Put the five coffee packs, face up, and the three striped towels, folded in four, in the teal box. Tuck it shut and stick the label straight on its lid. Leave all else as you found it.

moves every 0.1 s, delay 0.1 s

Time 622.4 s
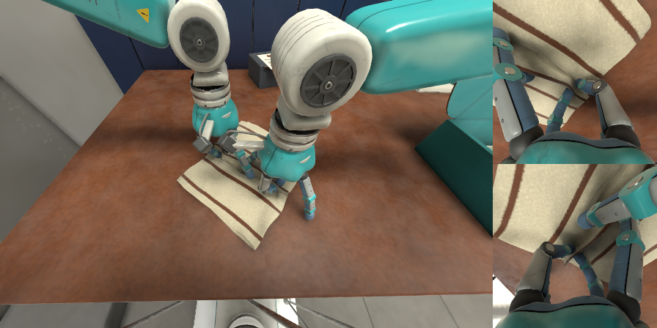C552 R515571288500600500576501564001t500492621i580500620m500506619r425500622e586502287 L487570311500600500424500435005t500509623i596500608m500490623r406500610e423484297 E500552

Lt500484490i495500504m500522485r504500504
Li495500504r505500504
Li495500504m500520487r504500503
R501501499 L500501500i495500504r504500503
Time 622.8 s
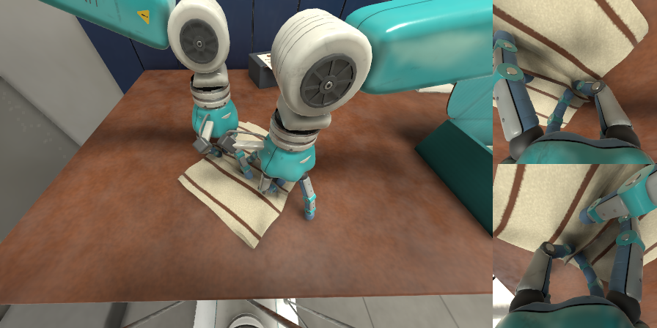C552 R515571288500600500576501564001t500492621i580500620m500506619r425500622e586502287 L487570310500600500424500435000t500506622i591500612m500492622r411500615e423484297 E500552

L500502500i494500504
Li494500504r503500502
R501502499 Li494500503
L500501500i494500503
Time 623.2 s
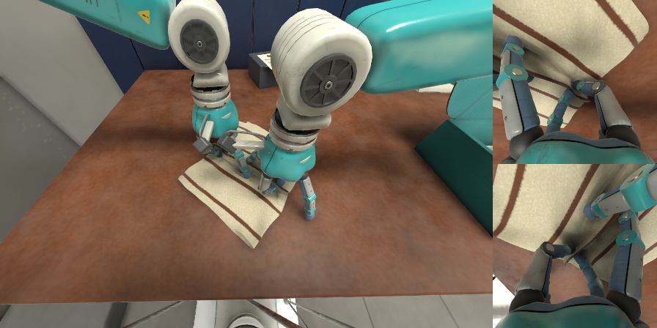C552 R515571288500600500576500564001t500492621i580500620m500506619r425500622e586502287 L487570310500600500424500435000t500506622i584500618m500492622r415500618e423485297 E500552

Li494500503
Lr501500501
Li497500502
Li497500502
Li497500502r500500499
L500502499
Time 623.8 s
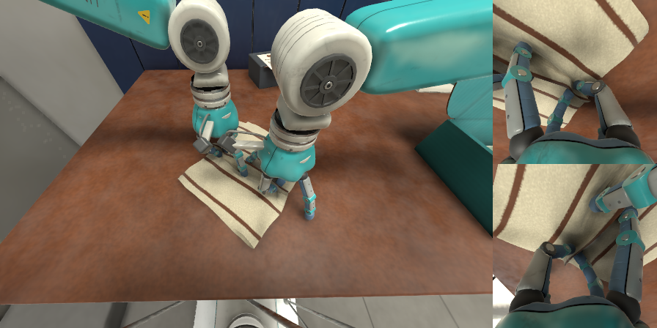C552 R515571288500600500576500564001t500492621i580500620m500506619r425500622e586502287 L487570310500600500424500435000t500506622i577500621m500492622r417500619e423485297 E500552

hold
R501501499
hold
R501502499 L499501500
hold
hold
hold
L500502500
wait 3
L499501499
hold
R501501499
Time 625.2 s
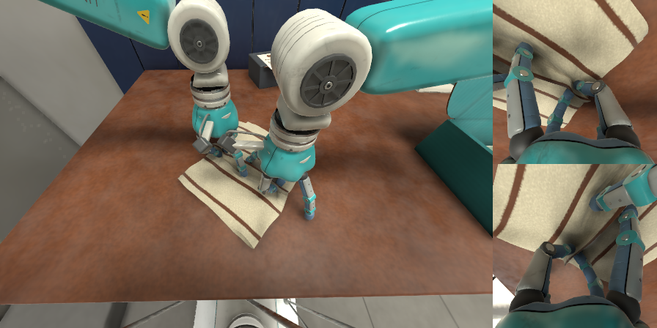C552 R515571288500600500576500564001t500492621i580500620m500506619r425500622e586502287 L487570310500600500424500435000t500506622i577500622m500492622r420500620e423484297 E500552

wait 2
R501496499 L500497500
R501491499 L500491500500501501500
R501484500t500511493 L500484500
R500478499501500499500i499500500m500486491 L500478500
R500474499 L500474500
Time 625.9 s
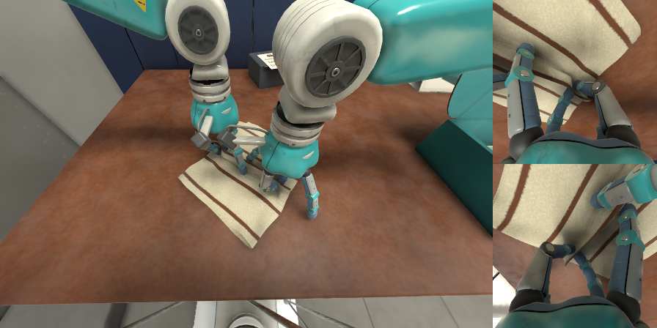C552 R515567288500600500577500564001t500492621i580500620m500506619r425500622e587499288 L487566310499600500423500436000t500506622i576500622m500493622r420500620e422481297 E500552

R501471499i499500500 L501472499
R501470500i497500501 L501470499
R502470500500499500500 L501470499500499500500
R503470500500498500500i497500501e503481506 L501470499500498500500
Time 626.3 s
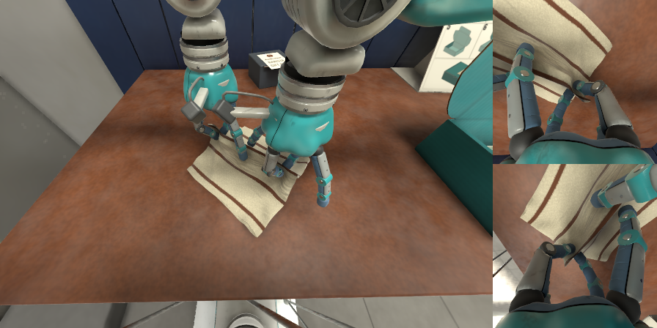C552 R515554288500600500576499565001t500492621i577500621m500506619r425500622e588493291 L487553310499600500423500436000t500506622i576500622m500493622r420500620e421473298 E500552

R503471501500497500500 L501470498500497500500
R504471502500496500500 L502470498500496500500
R505470502500495500500 L502471498500495500500
R507471503500494499500 L503471498500494500500
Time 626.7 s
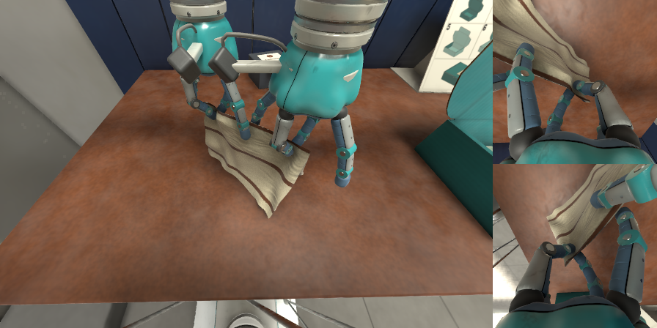C552 R517542289500600500573500569001t500492621i575500622m500506619r425500622e590485293 L488541310500600500427500432000t500506622i576500622m500493622r420500620e419466299 E500552

R508473504500493499500 L504472497500493500500
R511475505500491500500 L506475495500490500500
R515478506500488500500 L508479493500488500500
R516482506500487500500 L510482491500487501500
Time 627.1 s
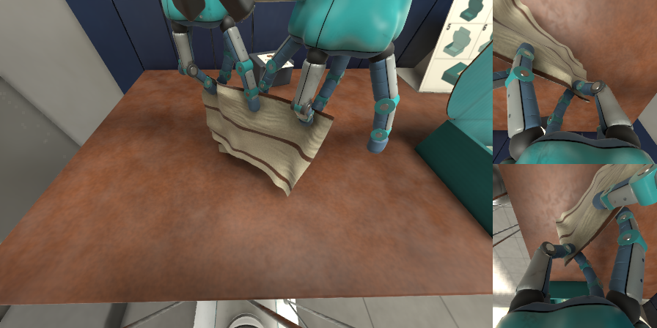C552 R522531292500600501563499577001t500492621i575500622m500506619r425500622e595478293 L490530309500600500437500423000t500506622i576500622m500493622r420500620e420460299 E500552

R515485507499487500500 L511485491500487500500
R515487506499486500500 L511487491500487500500
R515488506500486499500 L510488490500487500500
R515488506501487499500 L511489490500486500500
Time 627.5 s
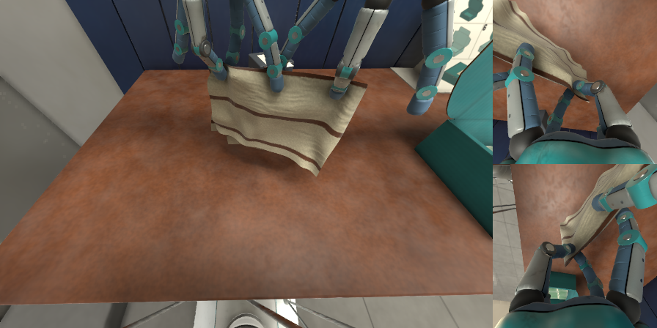C552 R528525295500600500546500589001t500492621i575500622m500506619r425500622e602473291 L495524305499600500454500411000t500506622i576500622m500493622r420500620e424457299 E500552

R515489505500487500500 L512489490500486500500
R515490505500487500500 L512490490500487500500
R515491505500487500500 L513491489500487500500
R515491504500487500500 L514491488500487500500
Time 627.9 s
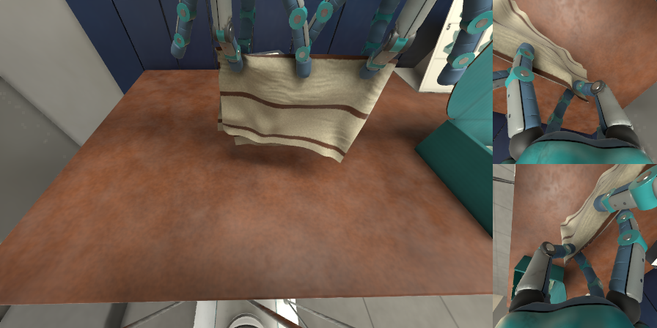C552 R535521298500600500527500596001t500492621i575500622m500506619r425500622e608470288 L500520301500600500473500404000t500506622i576500622m500493622r420500620e429454299 E500552

R515491504500486500500 L514491488500487500500
R514492504500486499500 L515491488501487500500
R513492503500487499500 L515492488501486500500
R513492503500487500500 L516493487500486500500
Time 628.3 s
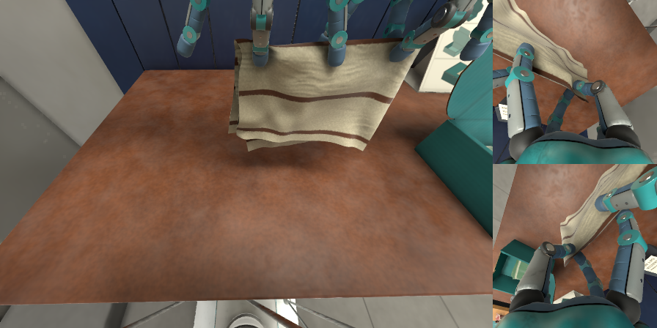C552 R542517300501600500506500600001t500492621i575500622m500506619r425500622e613467285 L507516296500600500493500400000t500506622i576500622m500493622r420500620e436452298 E500552

R513493503500487500500 L517493487500487500500
R513494502500487500500 L518494487500487500500
R512495502500487500500 L517495487500487500500
R510496502500488500500 L516495488500489500500
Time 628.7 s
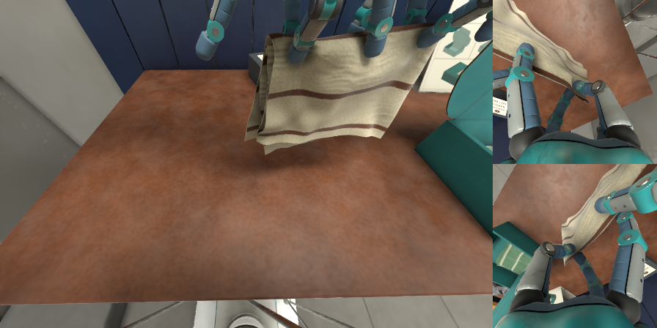C552 R547515301500600500486500599001t500492621i575500622m500506619r425500622e618466282 L514514290500600500514500401000t500506622i576500622m500493622r419500620e444450297 E500552

R509497501500490499500 L514496489500490500500
R507498501500493499500 L510497492500492500500
R505498500500495500500 L507498494500495500500
L504499496
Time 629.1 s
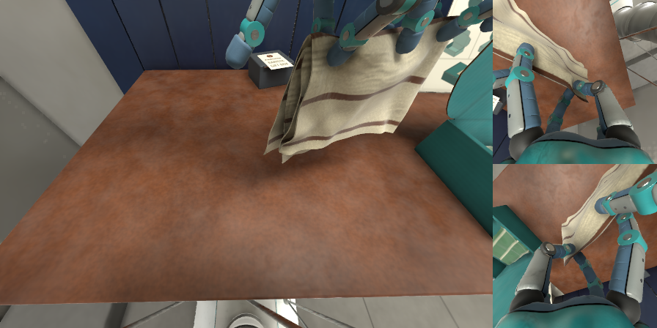C552 R551514302501600500473500596001t500492621i575500622m500506619r425500622e620465280 L519513286499600500528500404000t500506622i576500622m500493622r419500620e449449296 E500552

hold
hold
hold
hold
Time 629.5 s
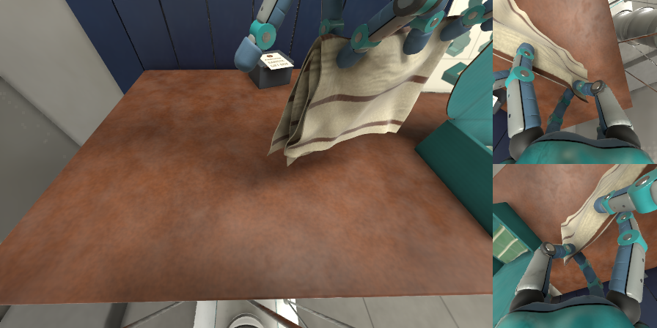C552 R551514302500600500471500596001t500492621i575500622m500506619r425500622e620465280 L520513286499600500528500404000t500506622i576500622m500493622r419500620e449449296 E500552

hold
Lr509500505
hold
Lr508500504
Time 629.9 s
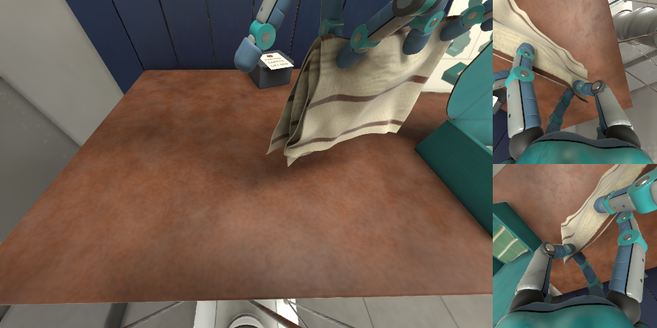C552 R551514302501600500471500596001t500492621i575500622m500506619r425500622e620465280 L520513286499600500528500404000t500506622i576500622m500493622r424500623e449449296 E500552

Lr505500502
hold
Lr499500500
hold
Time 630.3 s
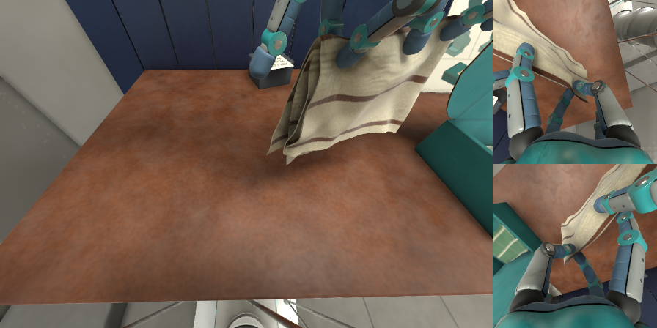C552 R551514302501600500471500596001t500492621i575500622m500506619r425500622e620465280 L520513286499600500528500404000t500506622i576500622m500493622r433500627e449449296 E500552

Lr497500499
Lr501500500
hold
Rr502500501 Lr503500501
Rr507500503 Lr505500501
Rr510500504
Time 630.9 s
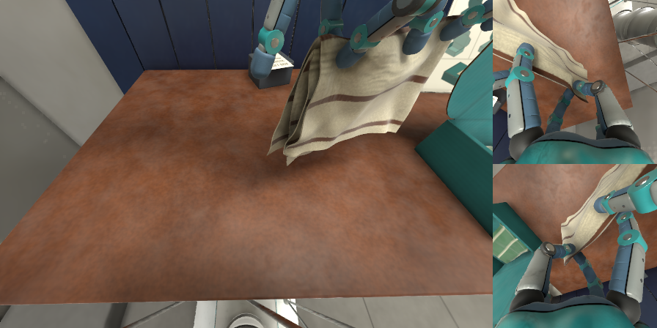C552 R551514302501600500471500596001t500492621i575500622m500506619r425500622e620465280 L520513286499600500528500404000t500506622i576500622m500493622r433500626e449449296 E500552

Rr510500503 Lr505500501
Rr510500503 Lr506500501
Rr510500503 Lr506500501
Rr510500502 Lr506500501
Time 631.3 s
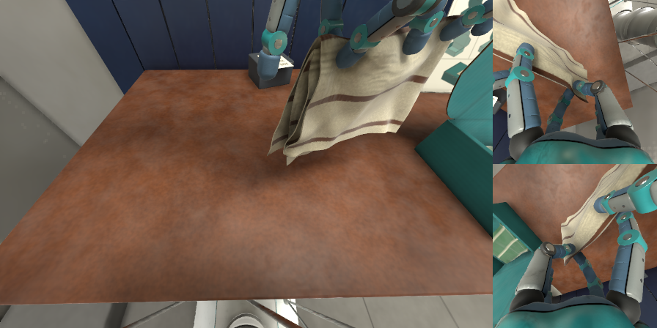C552 R551514302501600500471500596001t500492621i575500622m500506619r437500626e620465280 L520513286499600500528500404000t500506622i576500622m500493622r440500628e449449296 E500552

Rr510500502 Lr505500501
Rr508500501 Lr504500500
Rr507500500 Lr503500500
Lr503500500
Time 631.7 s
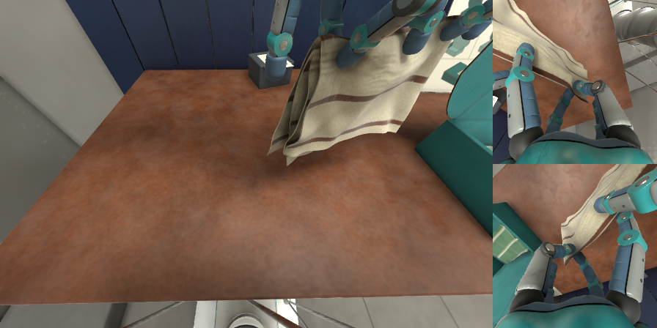C552 R551514302501600500471500596001t500492621i575500622m500506619r448500628e620465280 L520513286499600500528500404000t500506622i576500622m500493622r446500629e449449296 E500552

Rr504500500 Lr504500500
Rr504500500
Lr503500500 B499500500
Rr503500499 Lr503500500 B492500500
Rr503500499 B479500500
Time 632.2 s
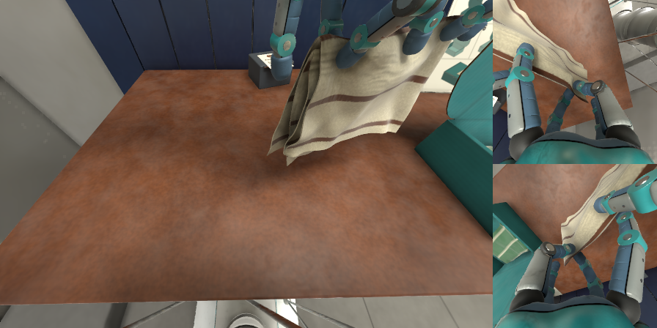C552 R551514302501600500471500596001t500492621i575500622m500506619r454500628e620465279 L520513286499600499528500404000t500506622i576500622m500493622r450500629e449449295 E500552

Lr503500499 B466500500
Rr503500499 B455500500
Rr503500499 Lr502500499 B447500499
Rr503500499 Lr503500499 B443500499
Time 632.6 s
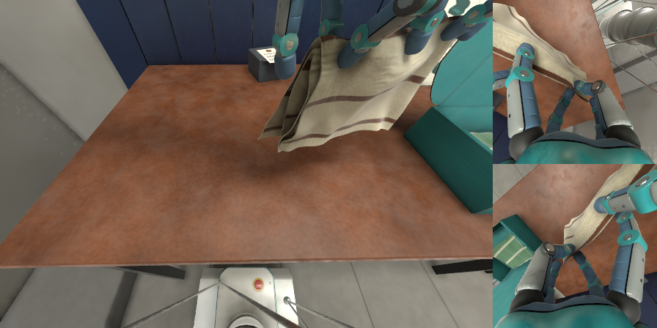C552 R551514302501600500471500596000t500492621i575500622m500506619r458500627e620465277 L520513286499600500528500404000t500506622i576500622m500493622r454500628e449449293 E500552

Rr503500499 Lr504500499 B445500499
Rr503500499 Lr504500499 B450500499
Rr503500499 Lr504500499 B459500499
Rr503500499 Lr504500499 B472500499
